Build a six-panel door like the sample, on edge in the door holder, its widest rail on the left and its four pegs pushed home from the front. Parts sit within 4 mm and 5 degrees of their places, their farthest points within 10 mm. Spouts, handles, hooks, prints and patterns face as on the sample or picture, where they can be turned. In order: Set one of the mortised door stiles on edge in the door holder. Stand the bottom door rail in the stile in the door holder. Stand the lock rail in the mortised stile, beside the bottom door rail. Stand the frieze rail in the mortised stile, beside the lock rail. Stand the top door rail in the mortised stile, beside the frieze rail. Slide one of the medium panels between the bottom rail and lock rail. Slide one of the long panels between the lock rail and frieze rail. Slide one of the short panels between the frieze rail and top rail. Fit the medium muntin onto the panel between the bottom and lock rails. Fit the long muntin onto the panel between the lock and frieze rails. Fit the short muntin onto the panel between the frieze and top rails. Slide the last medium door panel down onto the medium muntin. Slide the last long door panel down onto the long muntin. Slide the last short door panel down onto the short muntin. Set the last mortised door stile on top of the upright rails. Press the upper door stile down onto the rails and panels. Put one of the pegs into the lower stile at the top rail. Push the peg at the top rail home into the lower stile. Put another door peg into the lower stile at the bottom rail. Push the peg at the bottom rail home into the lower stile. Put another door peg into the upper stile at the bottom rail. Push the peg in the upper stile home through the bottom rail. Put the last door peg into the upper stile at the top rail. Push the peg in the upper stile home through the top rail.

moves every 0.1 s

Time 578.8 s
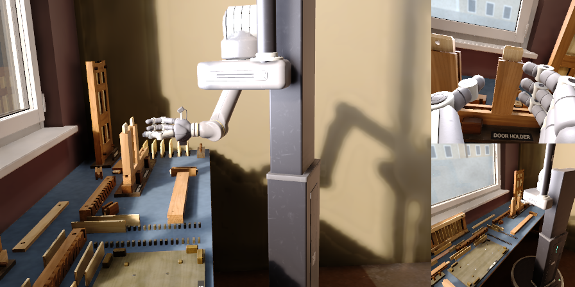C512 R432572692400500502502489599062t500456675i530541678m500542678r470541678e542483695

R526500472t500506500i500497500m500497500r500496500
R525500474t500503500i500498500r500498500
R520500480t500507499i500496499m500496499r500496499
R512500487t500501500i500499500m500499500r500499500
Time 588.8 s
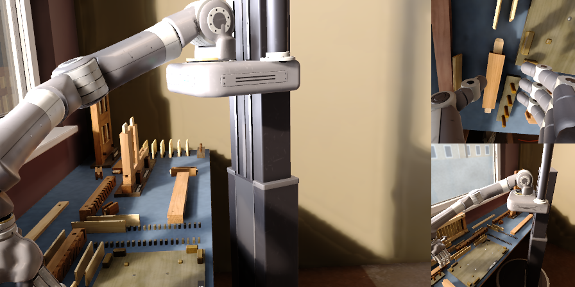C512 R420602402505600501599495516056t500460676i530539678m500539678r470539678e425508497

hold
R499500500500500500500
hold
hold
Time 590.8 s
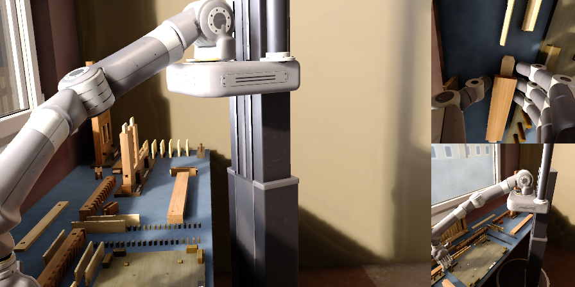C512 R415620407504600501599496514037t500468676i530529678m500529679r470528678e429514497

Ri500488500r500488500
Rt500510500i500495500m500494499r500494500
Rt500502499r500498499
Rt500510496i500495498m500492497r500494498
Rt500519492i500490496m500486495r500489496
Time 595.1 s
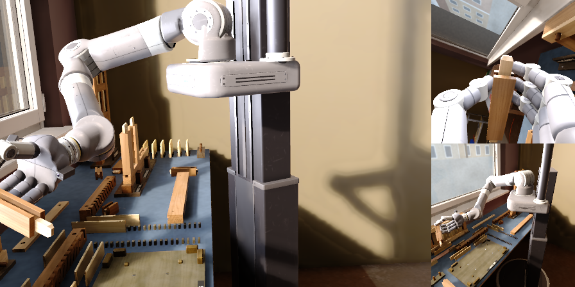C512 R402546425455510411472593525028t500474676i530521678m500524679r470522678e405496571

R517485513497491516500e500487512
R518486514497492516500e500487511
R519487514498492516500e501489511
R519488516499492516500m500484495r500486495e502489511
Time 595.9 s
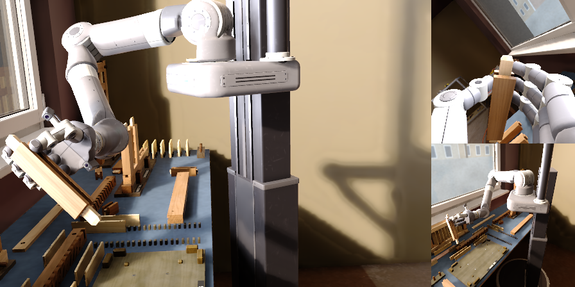C512 R420536440477490403426567510028t500474676i530521678m500524679r470522678e405483580

R516497520501495517500
R514500521502495517500
R513503521503496517500
R512505522504497517500
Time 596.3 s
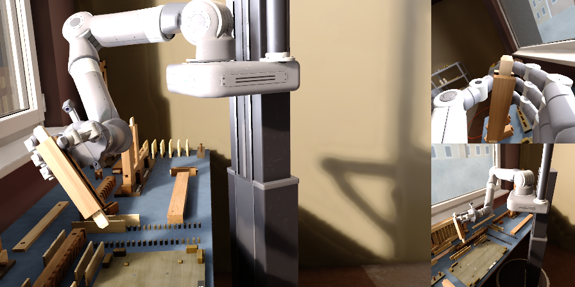C512 R426536450487488402411545506028t500474676i530521678m500524679r470522678e406476583

R510506523505498517500
R507509523505499517500
R505511523505500517500
R504513523506501516500
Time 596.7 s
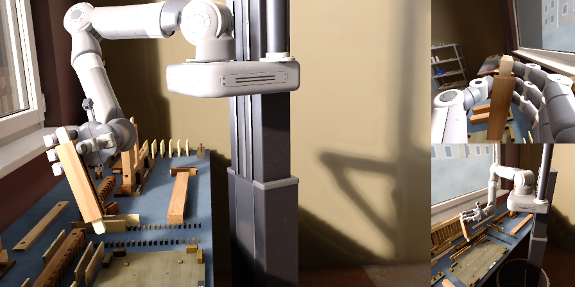C512 R430540460491492401402518507028t500474676i530521678m500524679r470522678e407469585

R504514523506501516500
R503514522506501515500
R502513519506501513500
R501509514504501510500
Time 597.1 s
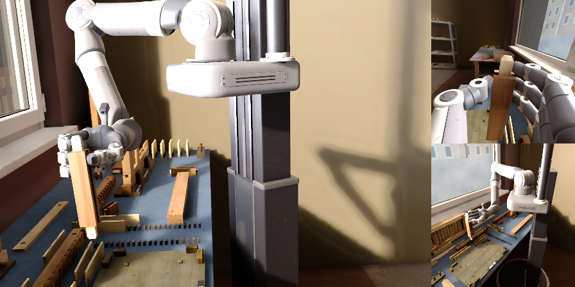C512 R431546470490498400401494510028t500474676i530521678m500524679r470522678e408466587

R501506509502501506500e500499500
R501503504e499499498
hold
hold
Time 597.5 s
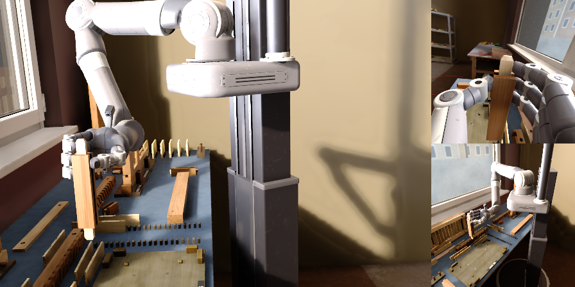C512 R431548473490500401401489510028t500474676i530521678m500524679r470522678e408466587

hold
hold
B498500497
B494500490
R500499501500500501500 B490500482
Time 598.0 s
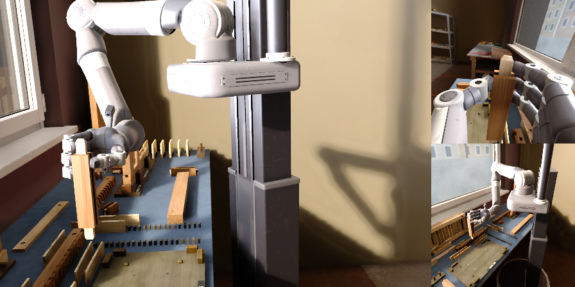C512 R431548474488500401401489512028t500474676i530521678m500524679r470522678e409466589

B487500475
R500500501 B483500468
B479501461
B476501455
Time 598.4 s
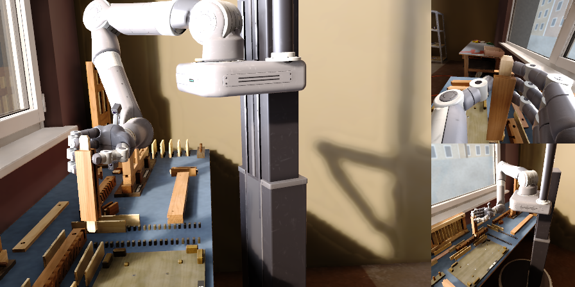C512 R430548485479500402403488521028t500474676i530521678m500524679r470522678e419466601

R501499501 B473501450
B469502445
R500500501 B466502439
B464502436
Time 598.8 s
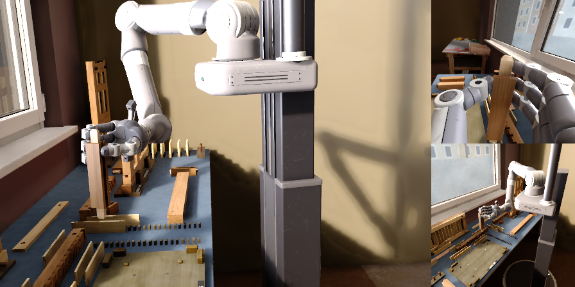C512 R431548506462500407408488537028t500474676i530521678m500524679r470522678e441465622

B462502431
B460503427
B459503424
B458503423
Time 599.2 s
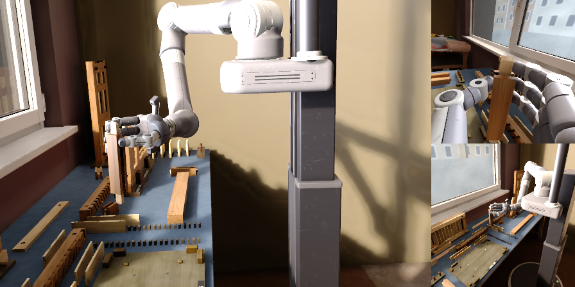C512 R438548532443499418419488557028t500474676i530521678m500524679r470522678e473465642

B456504421
B456504420
R500499500500501500500 B455504421
B456504421
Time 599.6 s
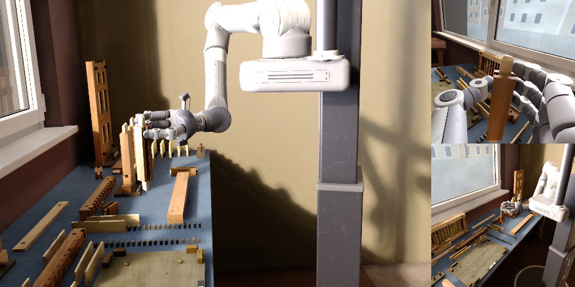C512 R452548557423500436436488576028t500474676i530521678m500524679r470522678e515465655

B456504421
B457504424
B458503426
R500500499 B460503428
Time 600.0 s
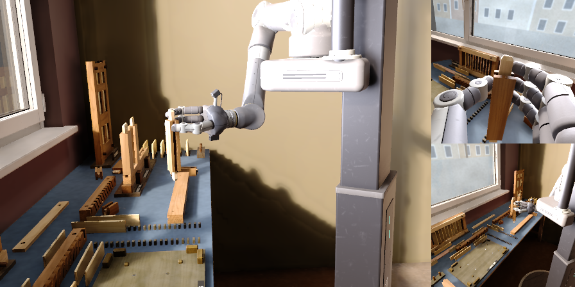C512 R472548578410500456457488589028t500474676i530521678m500524679r470522678e557466658

B462503430
B464503434
B466503439
B469502445
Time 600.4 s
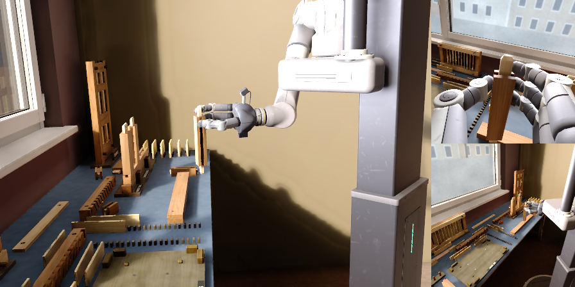C512 R493548592403500477477488597028t500474676i530521678m500524679r470522678e592466652

B472502451
B475502455
B478502461
R499500499 B482501468
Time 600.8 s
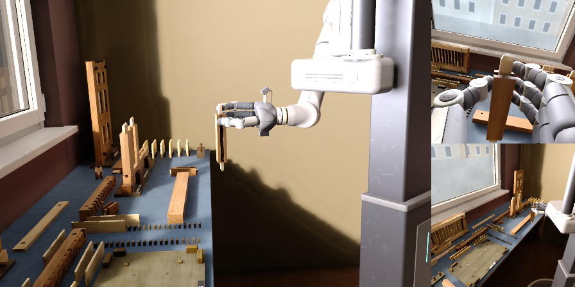C512 R509548598400500491491488599028t500474676i530521678m500524679r470522678e616466643

Rr500485494 B486501476
B490501481
R499500501500499500500 B493501486
R500500500
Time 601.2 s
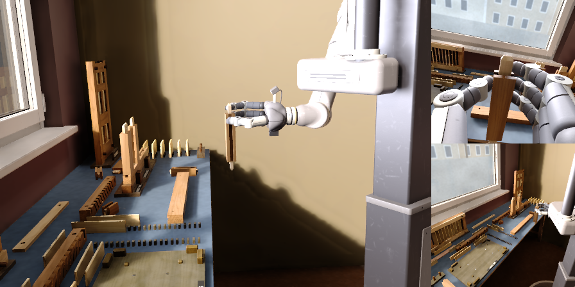C512 R515548600400500496497488599028t500474676i530521678m500524679r470521678e625466639

B502501497
R499500500 B509501498
B516501496
B523501494
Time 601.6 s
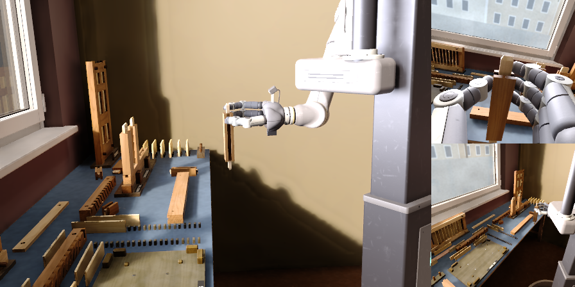C512 R513548601400499495495488599028t500474676i530521678m500524679r470521678e622466642

B529500492
B535500491
B541500492
B546500493
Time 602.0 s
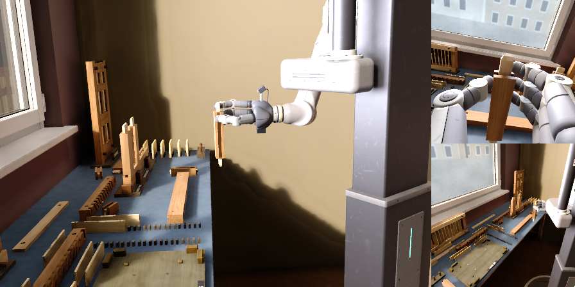C512 R504548614400499496496488599028t500474676i530521678m500524679r470521678e613466654

B551499493
B556499493
B560499495
B563499496
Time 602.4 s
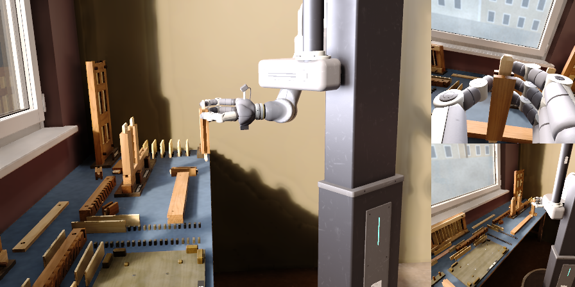C512 R490548635400500496496488599028t500474676i530521678m500524679r470521678e600466675

B566499496
B568498496
B570498497
B570499500
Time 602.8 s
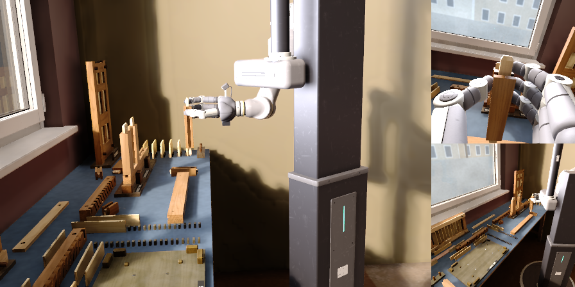C512 R474548662400500497497488599028t500474676i530521678m500524679r470521678e584466700

B570499502
B570499501
B568499501
B566499501
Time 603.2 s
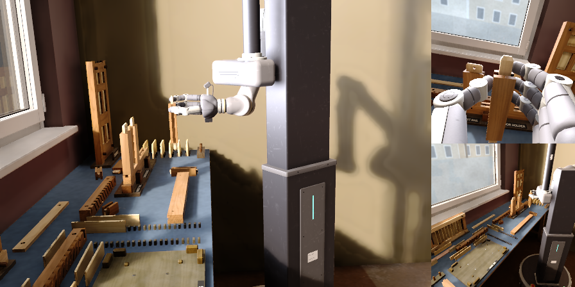C512 R457548688400500497497488599028t500474676i530521678m500524679r470521678e567466726

B563499502
B559499502
B555499502
B551499502
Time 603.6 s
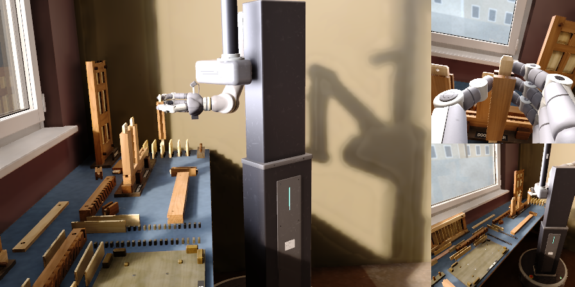C512 R442548711400500497497488599028t500474676i530521678m500524679r470521678e552465748

B546500502
B541500502
B535500501
B529500500
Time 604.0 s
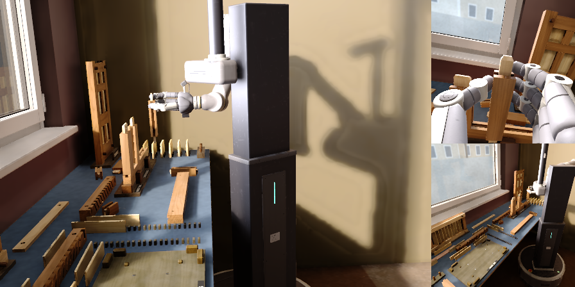C512 R432548726400500497497488599028t500474676i530521678m500524679r470521678e542465764

B522500500
B515500500
B508500500
hold
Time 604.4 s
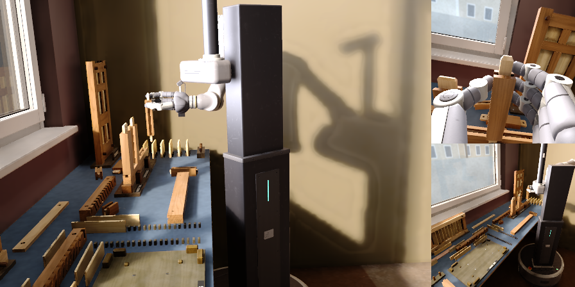C512 R427548732400500496497488599028t500474676i530521678m500524679r470521678e537465770

hold
R495502502500501500500 B500500500
R487505506m500485496
R479508510499502500500
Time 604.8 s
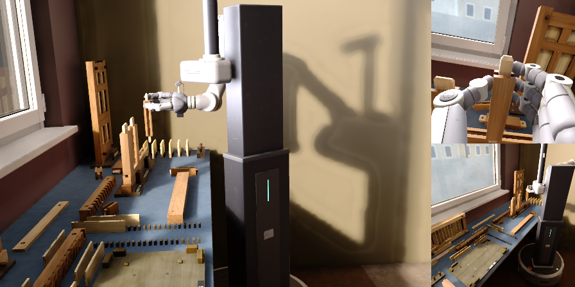C512 R425549733400499497497488599028t500474676i530521678m500524679r470521678e536467771

R475511512499503500500
R476516511499503500500
R481520509499503500500
R489519505
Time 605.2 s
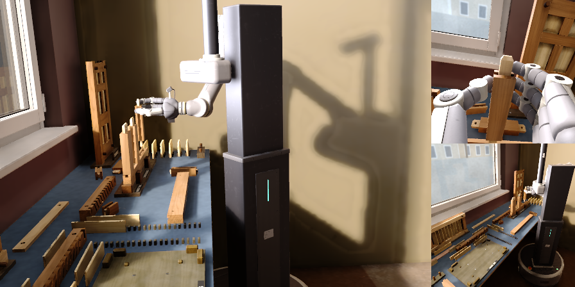C512 R414556737400499501501490599028t500474676i530521678m500524679r470521678e530477772

R497515501
R500508500
R501502500
hold
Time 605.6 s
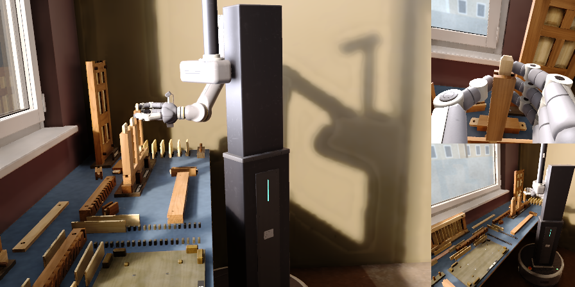C512 R413560738400499502502490599028t500474676i530521678m500524679r470521678e529481772

hold
R500504500500501500500
R500509501
R500511500500501500500
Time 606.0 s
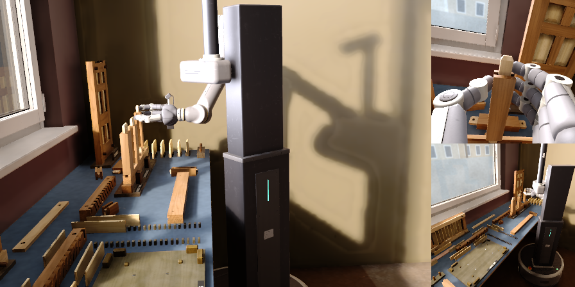C512 R413563738400499503503490599028t500474676i530521678m500524679r470521678e529483772

R500512500
R500513500
R500515500
R500516500
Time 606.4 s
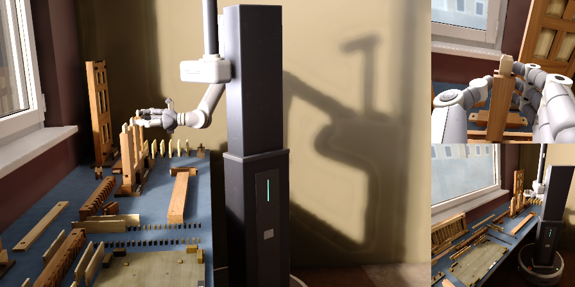C512 R413568738400499503503490599028t500474676i530521678m500524679r470521678e529488771

R500517499
R500517499e493512499
R500517499
R501519499m500483495r500487496
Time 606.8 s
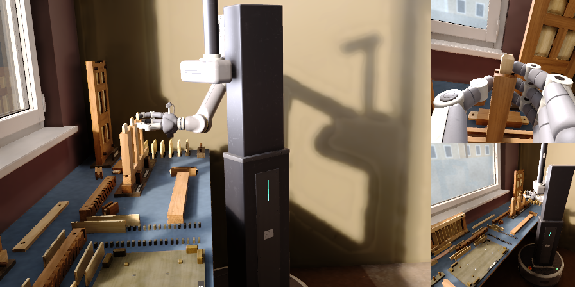C512 R413571737400497503504489599027t500475675i530522678m500525679r470522678e527493771

R501520499
R501516500
R501509500
R501502501
